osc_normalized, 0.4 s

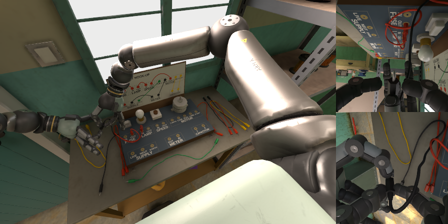R 532 83 210, -17 57 -80, 2 -81 -58, 5, tips 0 -15 145, 23 84 143, 0 8 147, -23 79 145. L 529 97 189, -9 -83 -56, 99 -11 -1, 23, tips 0 21 129, 23 -102 130, 0 -20 131, -23 -103 129. Base. Head -24 49. Camera 127 -30 663, 60 -27 -76, -41 -91 0

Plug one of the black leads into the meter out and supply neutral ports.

[0.007, -0.028, 0.038, 0.000, 0.000, 0.000, 1.00, 0.000, 0.000, 0.000, 0.000, 0.000, 0.000, 0.000, 0.000, 0.000, 0.000, 0.000, 0.000, -0.011, 0.059, -0.012, 0.000, 0.000, 0.000, 0.64, 0.000, 0.000, 0.000, 0.000, 0.000, 0.000, 0.000, 0.000, 0.000, 0.000, 0.000, 0.000, 0.000, 0.000, 0.000, 0.000, 0.000]
